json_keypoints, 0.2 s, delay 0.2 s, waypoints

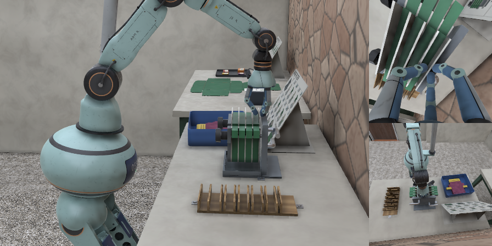R 511 75 1007, -2 2 -100, 100 2 -2, 11, tips 0 -16 146, 11 7 146, -11 7 147. Base. Camera 455 -1629 1429, -12 96 -26, 99 12 -1
{"arm": {"points": [512.9, 72.3, 1127.4, 495.0, 75.0, 1007.7, 526.2, 75.4, 1007.2], "thumb": [0.0, -15.6, 145.7], "index": [10.6, 6.9, 146.4], "middle": [-10.5, 6.9, 146.6]}, "base": [0.0, 0.0, 0.000]}

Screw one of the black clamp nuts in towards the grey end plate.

{"arm": {"points": [502.0, 74.0, 1172.8, 474.7, 76.5, 1053.3, 525.1, 77.3, 1052.4], "thumb": [0.0, -23.1, 146.4], "index": [19.6, 11.9, 146.3], "middle": [-19.5, 11.9, 146.6]}}
